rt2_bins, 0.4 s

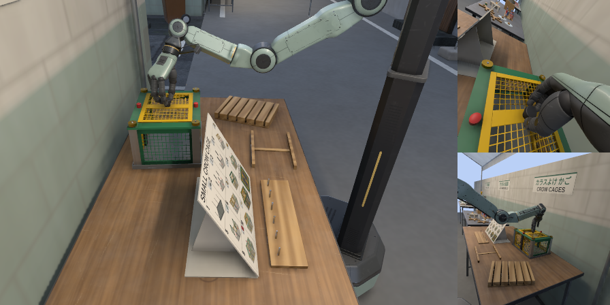R 663 413 212, -2 2 -100, 0 100 2, 25, tips 20 32 149, 32 76 150, 8 74 150, -13 52 67. Base. Camera -108 1321 737, 40 -74 -55, -87 -49 3

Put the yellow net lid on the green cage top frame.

0 128 128 139 128 128 128 166 128 120 128 127 136 127 128 138 128 128 126 132 128 128 128
